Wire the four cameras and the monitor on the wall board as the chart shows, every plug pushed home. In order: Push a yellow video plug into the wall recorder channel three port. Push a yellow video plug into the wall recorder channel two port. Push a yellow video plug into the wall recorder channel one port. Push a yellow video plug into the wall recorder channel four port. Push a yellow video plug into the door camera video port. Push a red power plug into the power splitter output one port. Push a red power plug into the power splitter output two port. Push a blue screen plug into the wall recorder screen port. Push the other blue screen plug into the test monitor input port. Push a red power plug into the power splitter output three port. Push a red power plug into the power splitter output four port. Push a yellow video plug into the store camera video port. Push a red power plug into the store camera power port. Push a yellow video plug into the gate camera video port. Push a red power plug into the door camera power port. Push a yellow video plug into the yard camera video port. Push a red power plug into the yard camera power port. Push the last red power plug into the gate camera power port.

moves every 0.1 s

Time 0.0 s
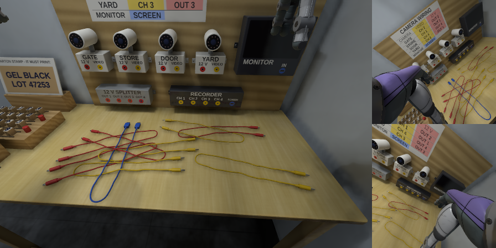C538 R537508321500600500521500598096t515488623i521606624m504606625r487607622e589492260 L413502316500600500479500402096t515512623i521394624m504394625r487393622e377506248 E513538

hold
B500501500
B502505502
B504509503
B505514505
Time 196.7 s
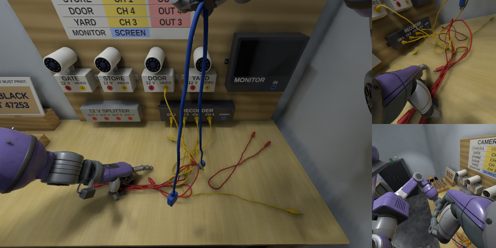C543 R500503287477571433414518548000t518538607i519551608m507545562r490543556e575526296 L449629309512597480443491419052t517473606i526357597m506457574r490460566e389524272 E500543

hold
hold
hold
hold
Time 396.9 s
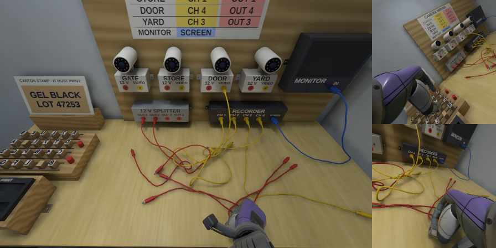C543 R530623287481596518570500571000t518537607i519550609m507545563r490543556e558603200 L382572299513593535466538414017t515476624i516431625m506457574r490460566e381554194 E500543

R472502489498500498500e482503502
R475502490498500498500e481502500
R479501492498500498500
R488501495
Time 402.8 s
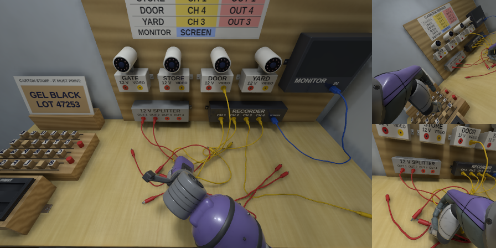C543 R483622319458589518539500592000t518538605i519555607m506543574r490540566e553604247 L382571299513593535466538414017t515476624i516431625m506457574r490460566e381554194 E500543

R489510504
R493506503
hold
hold
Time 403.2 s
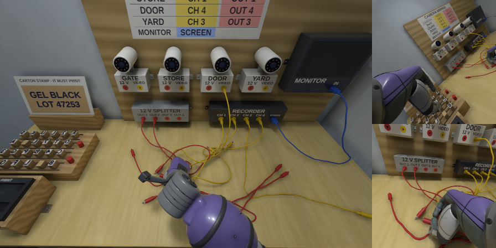C543 R480624320458589518539500592000t518538606i519556608m506543574r490540566e550604247 L382571299513593535466538414017t515476624i516431625m506457574r490460566e381554194 E500543

hold
Rt500498500i499502500
Rt500493501i499507500
R500501500t500489501i499510499
Rt500491501
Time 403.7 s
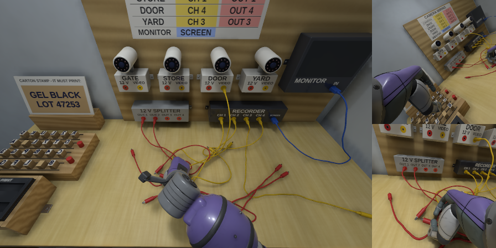C543 R480624320458589518539500592006t518532607i518562608m506543574r490540566e550604247 L382571299513593535466538414017t515476624i516431625m506457574r490460566e381554194 E500543

Rt500495500
Rt500499499
hold
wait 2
R499501500
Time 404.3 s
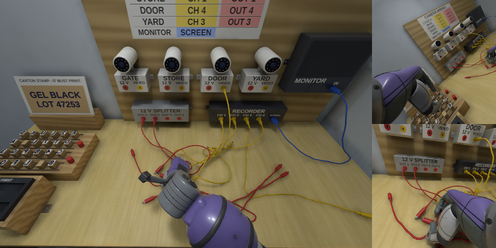C543 R480624320458589518539500592012t518527606i518566607m506543574r490540566e550604247 L382571299513593535466538414017t515476624i516431625m506457574r490460566e381554194 E500543

R499502501
R498504501
R498504501
R497505501
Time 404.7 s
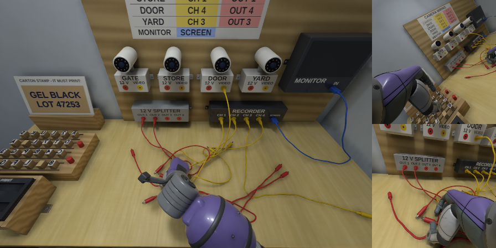C543 R479625320458589518539500592012t518527606i518566607m506543574r490540566e550604247 L382572299513593535466538414017t515476624i516431625m506457574r490460566e381554194 E500543

R497507501
R497507501
R498505501
hold
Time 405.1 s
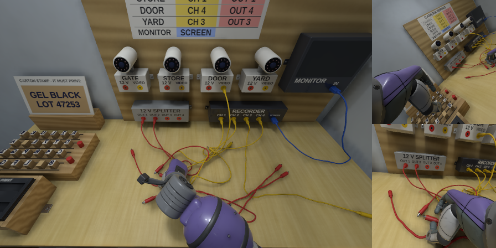C543 R478628321458589518539500592012t517528606i518566607m506543574r490540566e549605247 L382571299513593535466538414017t515476624i516431625m506457574r490460566e381554194 E500543

R499502500
hold
hold
Rt500499501
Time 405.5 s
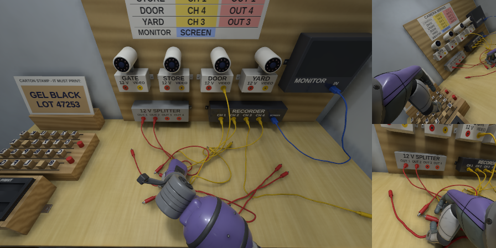C543 R478628321458589518539500592012t517528606i518566607m506543574r490540566e549605247 L382571299513593535466538414017t515476624i516431625m506457574r490460566e381554194 E500543

Rt500501501i500499500
Rt500504501i500496501
hold
Rt500504500i500495500
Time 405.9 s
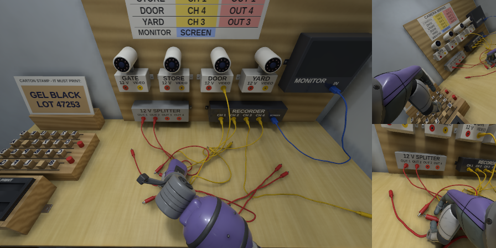C543 R478628321458589518539500592008t517530606i518563608m506543574r490540566e549605247 L382571299513593535466538414017t515476624i516431625m506457574r490460566e381554194 E500543

Rt500503500i500495500
Ri501495500
Rt500503500i501495500
Rt500503500i501495500
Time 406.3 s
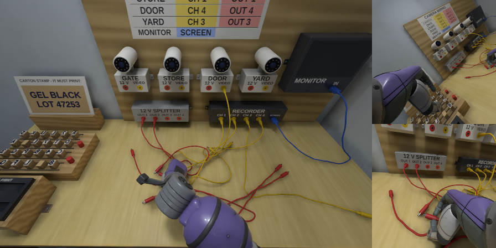C543 R478628321458589518539500592003t518532606i519557608m506543574r490540566e548605247 L382571299513593535466538414017t515476624i516431625m506457574r490460566e381554194 E500543

Rt500504500i501495500
Rt500501499i500498499
Rt500506497i501494496m500500498r500500498
Rt501511495i502490494m500500497r500500497
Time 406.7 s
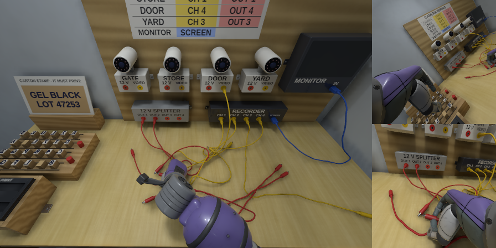C543 R478628321458589518539500592001t518533606i519555608m506543573r490540565e549605247 L382572299514593535466538414017t515476624i516431625m506457574r490460566e381554194 E500543

Rt501512494i502489493m500500497
Ri501489494m500500497r500500497
Rm500500497r500500497
Rm500500497
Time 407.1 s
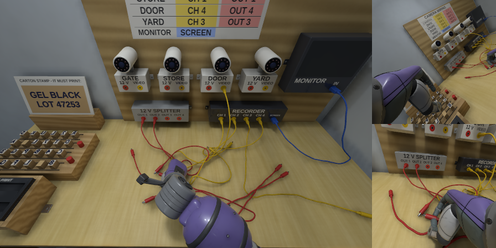C543 R478628321458589518539500592000t518534606i519555608m506543570r490540562e548605247 L382571299514593535466538414017t515476624i516431625m506457574r490460566e381554194 E500543

Rm500500497r500500497
hold
R501501501m500500497r500501497
R501494501
R501485500m500500497r500501498
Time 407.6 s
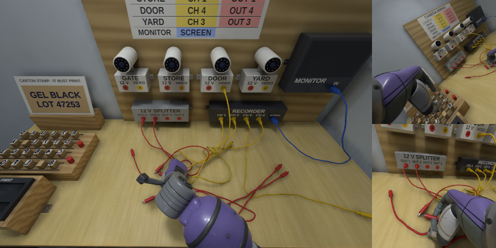C543 R478627321458589518539500592000t518534606i519555608m506544565r490541558e548604247 L382571299514593535466538414017t515476624i516431625m506457574r490460566e381554194 E500543

R500478500e499497508
R500476500t501511495m500501498r500501498
R500484500
R500494500
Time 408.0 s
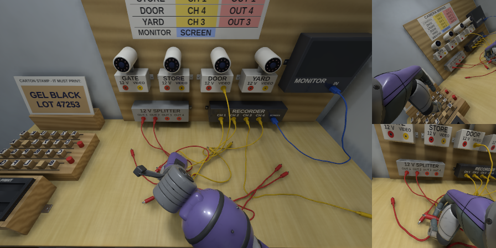C543 R478619321458589518539500592000t518534606i519555608m506544563r490542556e547604250 L382572299514593535466538414017t515476624i516431625m506457574r490460566e381554194 E500543

hold
hold
hold
R500489503499501501500
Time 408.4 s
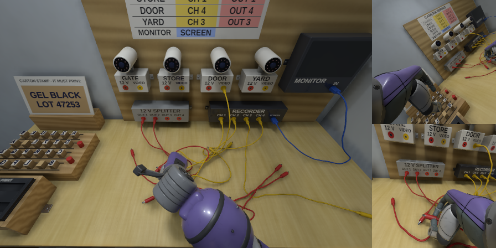C543 R478618321458589517539500592000t518534606i519555608m506544563r490542556e547604250 L382572299513593535466538414017t515476624i516431625m506457574r490460566e381554194 E500543

R500480509496503503500
R499481521490508508500e486490524
R499485533485514512500e489482538
R499487540483517514500e493475546
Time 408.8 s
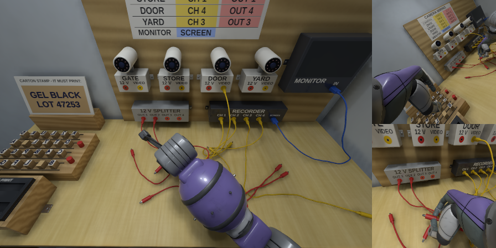C543 R477610331448585510551521583000t518534606i519555608m506544563r490542556e542599260 L382572299513593535466538414017t515476624i516431625m506457574r490460566e381554194 E500543

R499487541482517515500e496471544
R499487538482517516500e498470540
R499488536483518517500e501470535
R500491530484517517500e504474527
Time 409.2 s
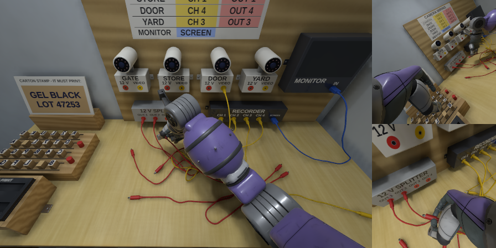C543 R476604348431572505561555558000t518534606i519555608m506544563r490542556e541586278 L382572299513593535466538414017t515476624i516431625m506457574r490460566e381554194 E500543

R500491526485517518500e507478522
R500493521486518520500e506486513
R499495515488517520500e502496503
R498497509489517521500e505502498
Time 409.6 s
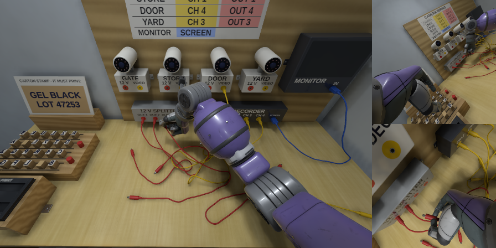C543 R474601356414550512552581528000t518534606i519555608m506544563r490542556e543580284 L382572299513593535466538414017t515476624i516431625m506457574r490460566e381554194 E500543

R498499504490517521500e511506495
R499500502491518522500e511511490
R498500500491518522500
R497504500491517522500
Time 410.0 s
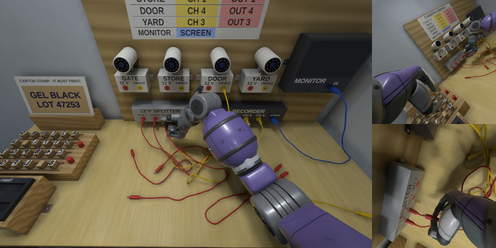C543 R473600358408524531526596504000t518534606i519555608m506544563r490542556e546584280 L382572300513593535466538414017t515476624i516431625m506457574r490460566e381554194 E500543

R497507504492515520500
R498517512495510513500
R499525518498505506500
R500523519
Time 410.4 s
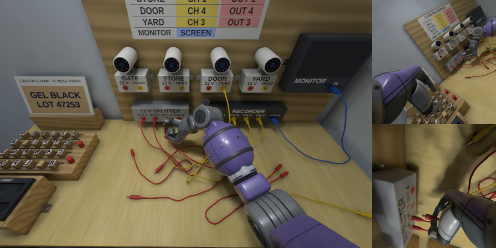C543 R473606363410511541509599494000t518534606i519555608m506544563r490542556e542588276 L382572300513593535466538414017t515476624i516431625m506457574r490460566e381554194 E500543

R501515516
R500507509500500500500
R500503504
hold
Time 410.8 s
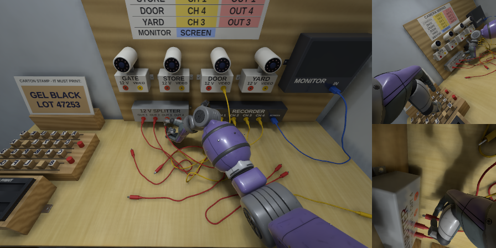C543 R473610367410510541509599494000t518534606i519555608m506544563r490542556e540585279 L382572300513593535466538414017t515476624i516431625m506457574r490460566e381554194 E500543

hold
R500500500
hold
R500500501500501500500t502513493i503487492r500501500
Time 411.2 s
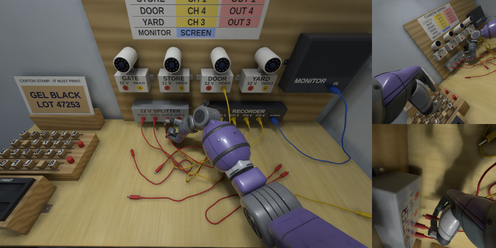C543 R473610368410510542509599494000t518534606i519555608m506544563r490542556e540585279 L382572300514593535466538414017t515476624i516431625m506457574r490460566e381554194 E500543

R501500504501503500500t502515492i503486491m500501500
R501500508502505500500i503485491
R501500509502505500500
R500500508501504500500
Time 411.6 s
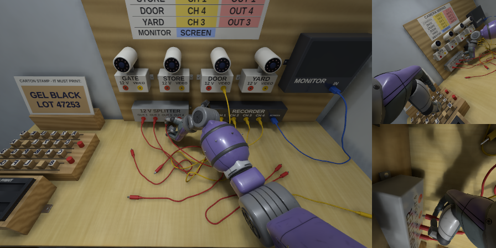C543 R473610371412509547509600496001t518534606i519555608m506545563r490543556e539585279 L382572300513593535466538414017t515476624i516431625m506457574r490460566e381554194 E500543

R500500507e502494506
R500499507e504493508
hold
R501499503
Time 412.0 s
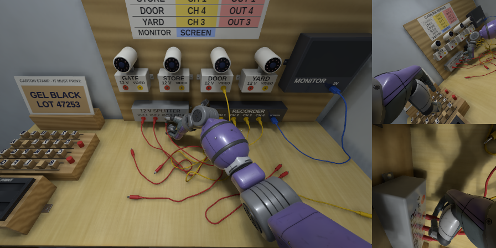C543 R473610373413509548509600496001t517535606i519555608m506545563r490543556e540583281 L382572299513593535466538414017t515476624i516431625m506457574r490460566e381554194 E500543

hold
hold
R500499505t503518490i503482488
R500499506t503519489i504482487
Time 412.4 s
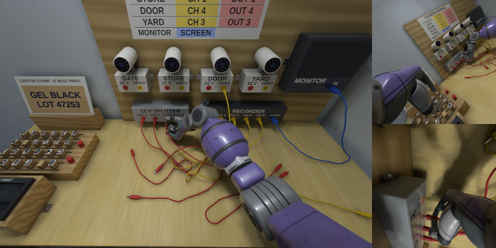C543 R473610373413510548509600496000t516535606i519555608m506545563r490543556e540583281 L382572300513593535466538414017t515476624i516431625m506457574r490460566e381554194 E500543

R500498507
R500497508e501492507
R500497509e503490509
R501497509e502491508
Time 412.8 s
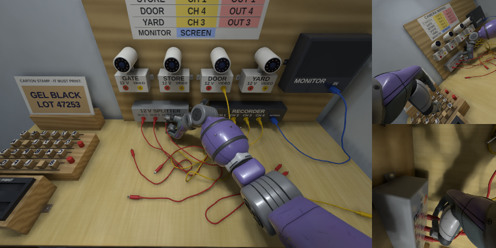C543 R473611375413510548509600495000t514535606i519555608m506545563r490543556e540581283 L382572300513593535466538414017t515476624i516431625m506457574r490460566e381554194 E500543

R501497508
hold
R501496507
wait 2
R501496507
R501495507
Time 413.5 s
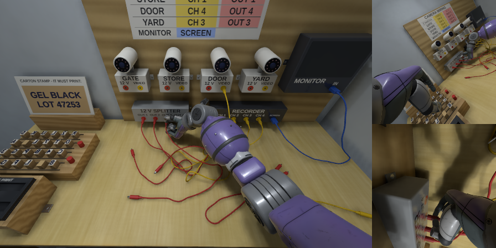C543 R473611375413510548509600495000t513536605i519555608m506545563r490543556e541581283 L382572300514593535466538414017t515476624i516431625m506457574r490460566e381554194 E500543

R502495508
R503497508
R501497507
R499497507
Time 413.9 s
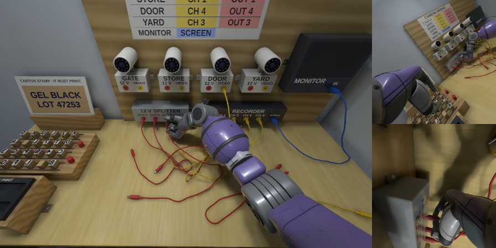C543 R473611375413510548509600495000t513536605i519555608m506545563r490543556e541580284 L382572300514593535466538414017t515476624i516431625m506457574r490460566e381554194 E500543

R499496507
R501496508
hold
R501495509
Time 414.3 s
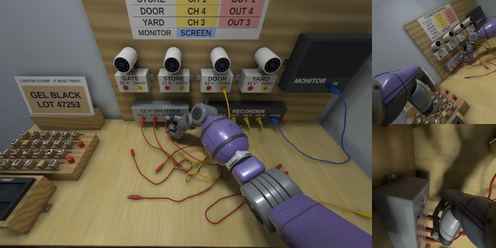C543 R473611375413510548509600495000t512536605i519555608m506545563r490543556e540580284 L382572300514593535466538414017t515476624i516431625m506457574r490460566e381554194 E500543

hold
hold
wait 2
R502494509
hold
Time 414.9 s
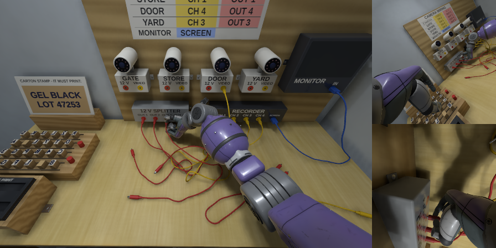C543 R473611376413510548509599495000t512536605i519556608m506545563r490543556e540580284 L382572300514593535466538414017t515476624i516431625m506457574r490460566e381554194 E500543

R503496509
R501496509
R499496508
R499496506
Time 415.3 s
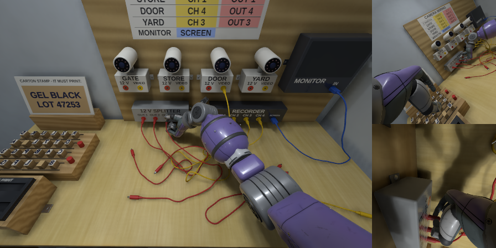C543 R473610376413510548509600495000t512536605i519556608m506545563r490543556e540579284 L382572300513593535466538414017t515476624i516431625m506457574r490460566e381554194 E500543

R501496506
R501496507
hold
R501495508
hold
